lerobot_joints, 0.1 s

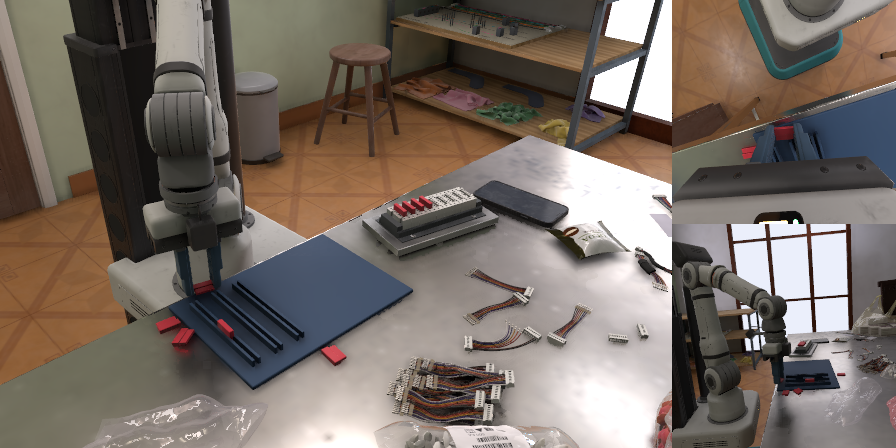R joints 37 -14 130 0 64 -19, 291 -175 775, 0 0 -100, 31 95 0, 27. Torso joints 158. Camera 871 -530 1271, -58 62 -52, 72 69 1
{"j1.pos": 37.2, "j2.pos": -14.0, "j3.pos": 129.9, "j4.pos": 0.0, "j5.pos": 64.0, "j6.pos": -19.2, "grip.pos": 24, "t1.pos": 158.4}

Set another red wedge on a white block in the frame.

{"j1.pos": 35.5, "j2.pos": -14.4, "j3.pos": 128.0, "j4.pos": 0.0, "j5.pos": 66.3, "j6.pos": -21.5, "grip.pos": 0, "t1.pos": 158.4}
